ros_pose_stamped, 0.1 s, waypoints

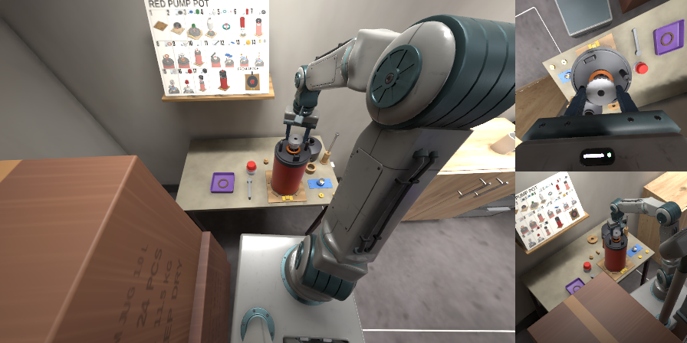R 497 23 1046, -1 0 -100, 22 98 0, 55. Base. Head 2 54. Camera -3 153 1512, 58 2 -81, 4 -100 0
pose: {position: {x: 0.4965, y: 0.0227, z: 1.0464}, orientation: {x: -0.111, y: -0.994, z: 0.000, w: 0.003}}
gripper: {position: 0.0548}
base: {forward: 0.0000, left: 0.0000, turn_left: 0.000}
head: {pan: 0.038, tilt: 0.948}

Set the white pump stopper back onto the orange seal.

pose: {position: {x: 0.4965, y: 0.0231, z: 1.0435}, orientation: {x: -0.111, y: -0.994, z: 0.000, w: 0.002}}
gripper: {position: 0.0457}
base: {forward: 0.0001, left: 0.0000, turn_left: 0.000}
head: {pan: 0.022, tilt: 0.940}
